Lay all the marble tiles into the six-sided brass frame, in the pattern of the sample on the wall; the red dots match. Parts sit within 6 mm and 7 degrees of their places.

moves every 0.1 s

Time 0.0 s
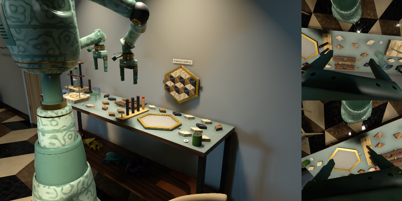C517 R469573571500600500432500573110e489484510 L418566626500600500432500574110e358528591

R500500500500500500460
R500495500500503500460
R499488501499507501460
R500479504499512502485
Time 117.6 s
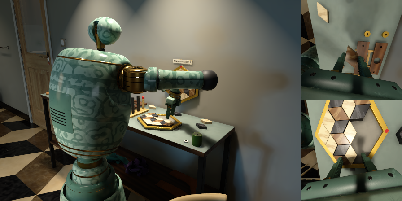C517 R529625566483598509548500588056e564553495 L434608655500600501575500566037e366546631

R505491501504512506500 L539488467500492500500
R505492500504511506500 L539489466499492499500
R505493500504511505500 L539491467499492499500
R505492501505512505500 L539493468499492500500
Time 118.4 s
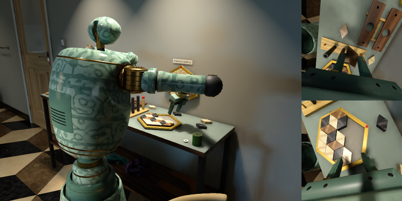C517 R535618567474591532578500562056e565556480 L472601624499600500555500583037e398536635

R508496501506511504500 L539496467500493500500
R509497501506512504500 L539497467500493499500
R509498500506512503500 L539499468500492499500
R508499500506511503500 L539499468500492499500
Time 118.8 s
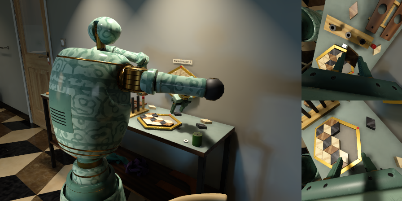C517 R539617567476586545588500547056e565558473 L489600610499600501545500589037e419533630

R507499500506511503500 L540501467500493499500
R506500500506511502500 L540503467500493499500
R504502500506510502500 L539506467499492499500
R502502500505509502500 L537511469499492499500
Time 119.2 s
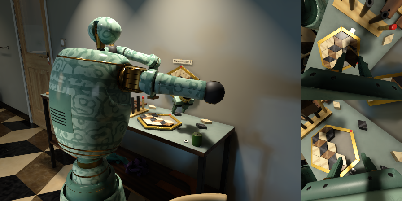C517 R542618568480581554594500534056e564560467 L505602597499600500536500593037e438533620

R500501500503506501500 L532522475500492499500
L525533480501492499500
R500499500 L515540489500493499500
L506541496500493499500
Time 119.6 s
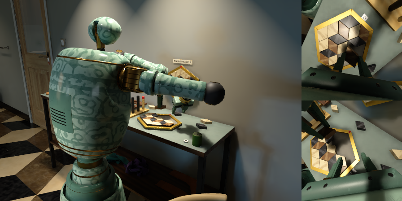C517 R542618567482580558596500529056e563561465 L516615587499600500524500597037e451542612

L501534500500493499500
L499524501500494499500
L499512501500497500500
hold
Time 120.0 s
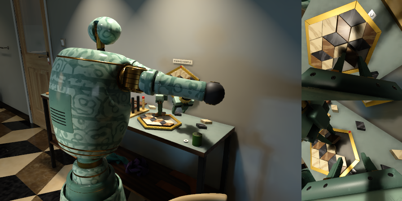C517 R542618568482580558596500529056e563561465 L517627587500600500516500599037e452548611

L499499500
hold
L500500500
L500504501
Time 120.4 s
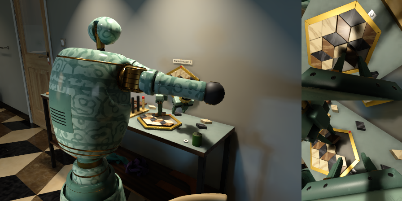C517 R542618568482580558596500529056e563561465 L517627587500600500516500599037e452549611

L499509501e501502499
L496508499500499500500
L494505498
L496503499
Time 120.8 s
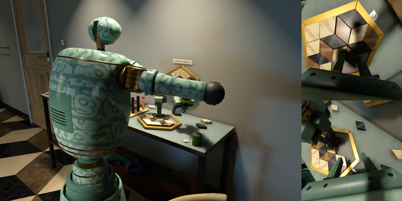C517 R542618568482580558596500529056e563561465 L515630587500600500515500599037e452549611

L498504499
L500503500
L500502500500500500510
L499500499500500500508
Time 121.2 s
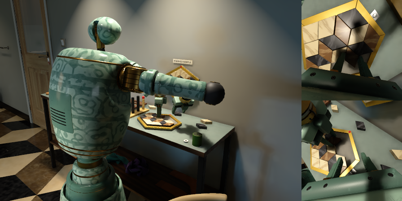C517 R542618568482580558596500529056e563561465 L515632587499600500515500599047e452550611

hold
hold
R499499500 L500498500500501500500
R495496502 L499490501500504500500
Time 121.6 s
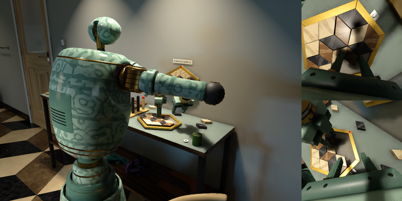C517 R542618568482580558596500529056e563561465 L515631587499600500517500599045e452550611

R491493505 L497480502500507500511
R489493513 L490470506500510500500
R491496521e504499524 L483465511500512500500
R493500528 L475466516500513500500
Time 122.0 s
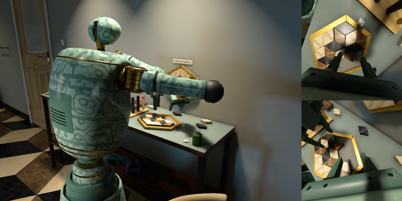C517 R538616575482580557596500529056e564560472 L510618591500600500532500595056e447543616

R496502533 L468470520500513500500
R499503536 L463474523500513500500
R502505537 L460480524500513501500
R505507537 L459485524500513501500
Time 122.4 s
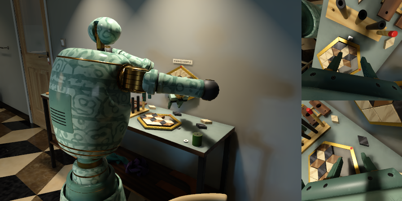C517 R538618591482580557596500530056e564563488 L493607601501600500551499586056e430536626

R507508536 L457488525500513501500
R508509533 L457491524500513501500
R509510531 L456493524500513501500
R508511526 L456497524500513501500
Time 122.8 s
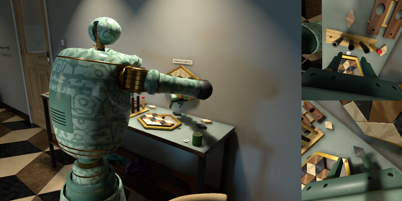C517 R541622606482580557596500530056e561566502 L475604612501600500567499575056e409536634

R507512522 L455500524500513501500
R506512516 L455505523500513501500
R505511510 L456512522500513501500
R503507504 L462523517500513501500
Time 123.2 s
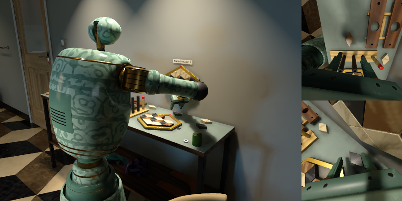C517 R543628612482580557596500529056e558569509 L456608621500600500580500560056e387541636

R501502501 L471533512500513500500
L482539507500513500500e486521498
L491539503500513501500
L497531500501512500500
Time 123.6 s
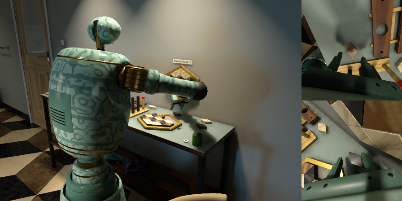C517 R543628612482580557596500529056e558569510 L449624624500600500591500542056e379550635

L499523499501510500500
L500512500500506500500
hold
hold
hold
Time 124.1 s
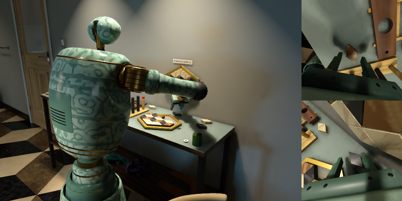C517 R543628612482580557596500529056e558570510 L449629624500600500594500535056e380554635

R501503503500499500500
R501507505500498500500
R500511504
R500513501
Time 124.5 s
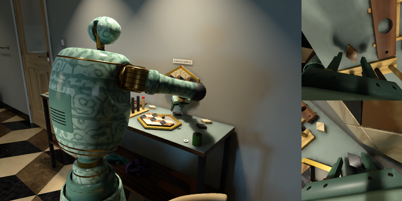C517 R544631614481580557595500531056e556571512 L449629624500600500594500535056e380554635

R500510500
R500506500
hold
R499501499
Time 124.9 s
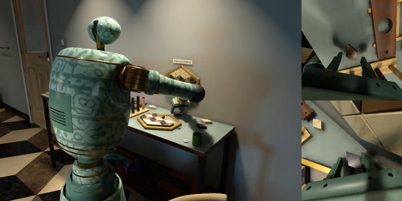C517 R544634614481580557595500531056e555573512 L449629624500600500594500535056e380554635

R499500499500500500473
hold
hold
hold
R500498500
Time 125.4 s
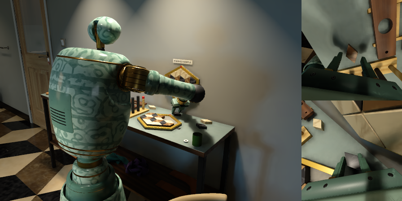C517 R544635614481580557595500531037e555573512 L449629624500600500594500535056e380554635

R500494500500504500500
R499488498500509500490
R496484492500513499500
R493482487500516499500
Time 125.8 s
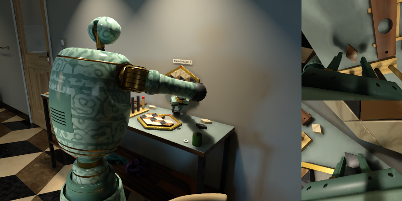C517 R543630613489580559598500519037e557570510 L449629624500600500594500535056e380554635

R488485482500518500500
R486489479500518501500
R485493477500517500500
R485495476500517500500
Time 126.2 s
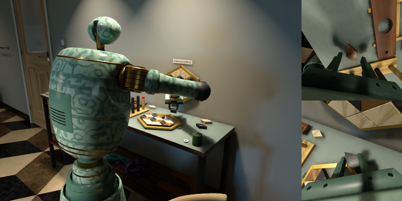C517 R538625604505580560600499492037e560569504 L449629624500600500594500535056e380554635

R485497476500518500500
R485498476500518500500e501498501
R484499478500517500500e502476512
R482499478499516501500e500445527
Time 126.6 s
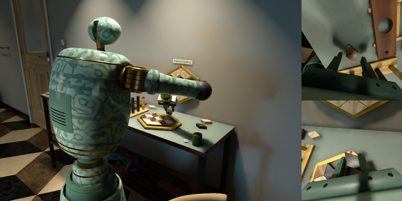C517 R531624593520579557594500466037e561565504 L449629624500600500594500535056e380554635

R484500478499517501500e490428541
R490502478499518500500e481437542
R494503482499517499500e480462534
R496503487499515499500e484485525
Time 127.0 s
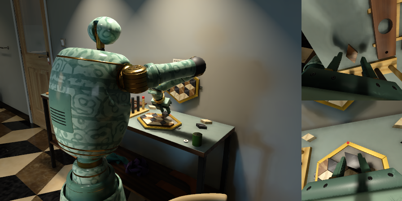C517 R525625584533580551583501444037e555541520 L449629624500600500594500535056e380554635

R498502494499509500500e491496514
R499501498499503500500
hold
hold
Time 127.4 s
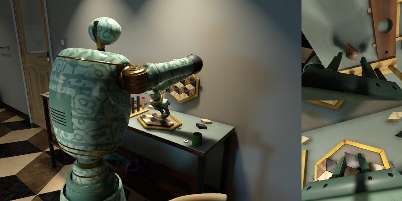C517 R525626583538580547578500437037e553540523 L449629624500600500594500535056e380554635

R501505499500501500500e497500504 L500505499
R501509499e495499507 L500511499
R499507499500501500500e494498508 L500511499
R497504498e493497508 L499509499
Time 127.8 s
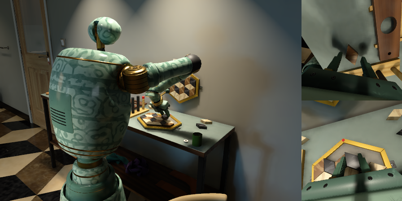C517 R525628583538580546577500436037e551539525 L449632624500600500594500535056e381556635

R497503499e495497506 L499506499
R499503499e496498505 L500504500
R499502499 L500503500
hold
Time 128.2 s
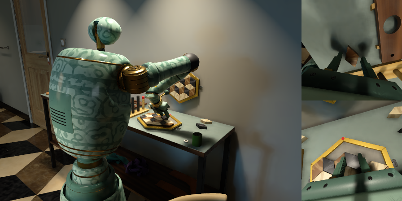C517 R524630582538580546577500436037e549538528 L449635624500600500594500535056e381557635

L499500499
R500500500500500500510 L500500499500500500473
R500500500500500500508
hold
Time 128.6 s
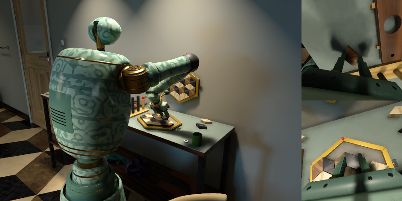C517 R524630582538580546577500436037e549539528 L449635624500600500594500535037e381557635

hold
hold
hold
R500499499 L499498499
